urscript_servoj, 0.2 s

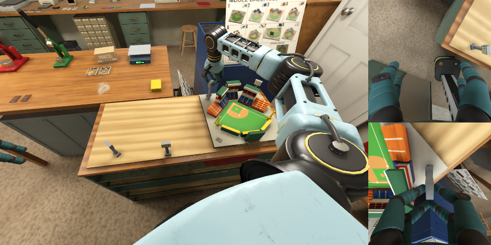R joints 81 60 -79 69 73 -89 -13, 552 -489 141, 7 -20 -98, 93 36 0, 8, tips 19 -12 130, 19 12 131, -19 5 130, -19 -5 130. L joints 72 58 -50 101 -95 116 -51, 467 307 248, 0 0 -100, 0 -100 0, 112, tips 19 66 131, 19 -66 131, -19 -66 131, -19 66 131. Torso joints 686. Base. Head -32 53. Camera 117 -40 578, 51 -32 -80, -53 -85 0
servoj([1.4091, 1.0536, -1.3731, 1.2064, 1.2683, -1.5507, -0.2215]) # right
rq_move(237) # right
set_thumb([0.019, -0.012, 0.130]) # right
set_index([0.019, 0.012, 0.131]) # right
set_middle([-0.019, 0.005, 0.130]) # right
set_ring([-0.019, -0.005, 0.130]) # right
servoj([1.2530, 1.0128, -0.8720, 1.7675, -1.6625, 2.0171, -0.8961]) # left
rq_move(0) # left
set_thumb([0.019, 0.066, 0.131]) # left
set_index([0.019, -0.066, 0.131]) # left
set_middle([-0.019, -0.066, 0.131]) # left
set_ring([-0.019, 0.066, 0.131]) # left
set_torso([0.686])
set_base([0.000, 0.000, 0.0000])
set_head([-0.5596, 0.9184])

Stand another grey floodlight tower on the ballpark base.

servoj([1.3892, 1.0632, -1.3699, 1.2149, 1.2737, -1.5199, -0.2074]) # right
rq_move(255) # right
set_thumb([0.019, 0.002, 0.124]) # right
set_index([0.019, -0.010, 0.119]) # right
set_middle([-0.019, -0.014, 0.119]) # right
set_ring([-0.019, 0.014, 0.119]) # right
set_base([0.000, 0.000, -0.0002])
set_head([-0.5579, 0.9186])
